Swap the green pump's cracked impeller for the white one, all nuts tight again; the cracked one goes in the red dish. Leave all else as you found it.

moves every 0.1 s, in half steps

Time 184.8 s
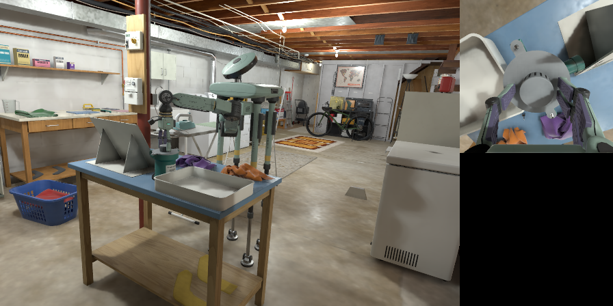C512 R422572609500600500448500585076e504526644

R507454507500494500500
R519450512500488500465
R548466528500478500500
R574488547502470500500e586500509
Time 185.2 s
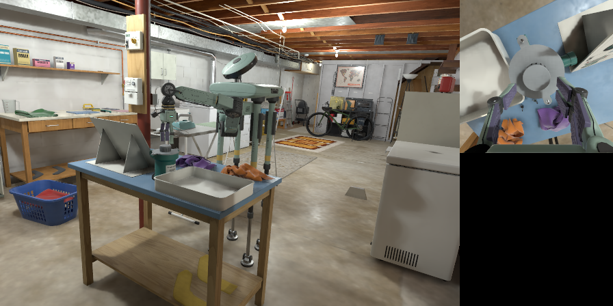C512 R427564613500600500441500581069e508521647

R594504556500466500500e607512513
R595518556500464500500
R590540554502464500500
R580560551504462500500e592528522
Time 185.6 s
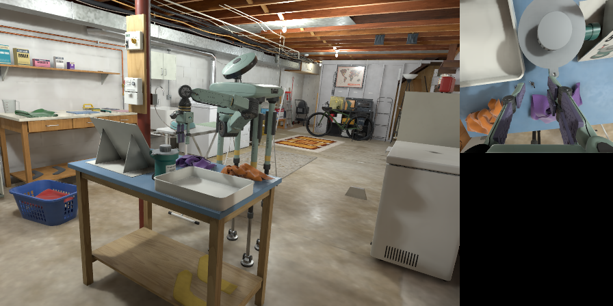C512 R446567624500600499423500563041e531523652

R565582540502460498500e574550508
R548596530502460498500e558554503
R531602519502464500500
R519596512502470500500
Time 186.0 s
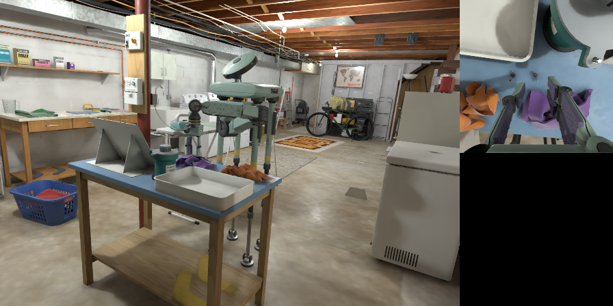C512 R456586631500600500408500540041e544532653

R509576507500476500500
R504550502500484500500
R500524500
R500510500
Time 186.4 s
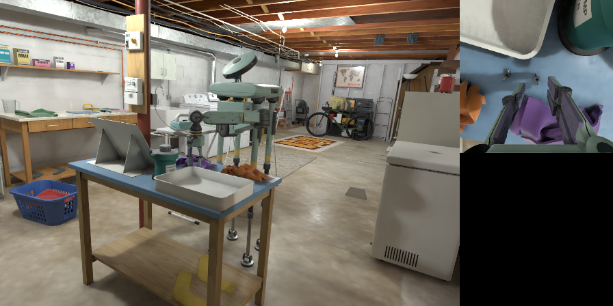C512 R457597632500600500404500528041e545536653

hold
hold
hold
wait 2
R500516500500494500500
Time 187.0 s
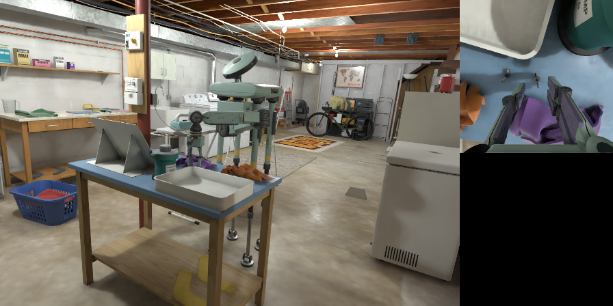C512 R457598632500600500404500528041e545536653

R500532500500488500500
R500542500500488500500
R500540500500492500500
R500534500
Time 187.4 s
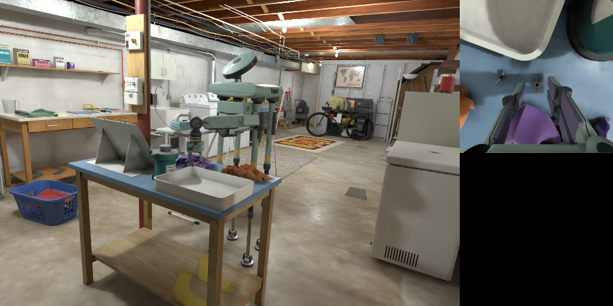C512 R457605632500600500402500522041e545539652

R500526500500498500500
R500514500
hold
hold
R500500500500500500460
